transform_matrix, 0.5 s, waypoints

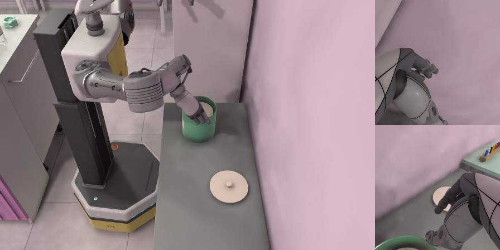R 517 -197 184, 42 27 -87, 53 -85 0, 20, tips 14 25 134, 17 76 136, 7 47 80, -11 43 71. L 371 48 549, 32 -91 -26, -95 -32 -4, 104, tips 9 10 133, 25 -112 135, 6 -113 135, -11 -113 131. Camera 571 -1160 1134, -9 69 -72, 99 13 0
right matrix: 0.734 0.533 0.422 0.517 0.460 -0.846 0.268 -0.197 0.500 -0.002 -0.866 0.184; gripper: 0.020; thumb: 0.014 0.025 0.134; index: 0.017 0.076 0.136; middle: 0.007 0.047 0.080; ring: -0.011 0.043 0.071
left matrix: 0.048 -0.948 0.315 0.371 -0.261 -0.316 -0.912 0.048 0.964 -0.038 -0.262 0.549; gripper: 0.104; thumb: 0.009 0.010 0.133; index: 0.025 -0.112 0.135; middle: 0.006 -0.113 0.135; ring: -0.011 -0.113 0.131

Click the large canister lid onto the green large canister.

right matrix: 0.731 0.493 0.471 0.583 0.415 -0.870 0.267 -0.370 0.542 0.000 -0.841 0.101; thumb: 0.015 0.025 0.134; index: 0.016 0.077 0.136; middle: 0.007 0.047 0.079; ring: -0.011 0.044 0.071
left matrix: 0.048 -0.948 0.316 0.371 -0.260 -0.317 -0.912 0.047 0.964 -0.038 -0.262 0.549
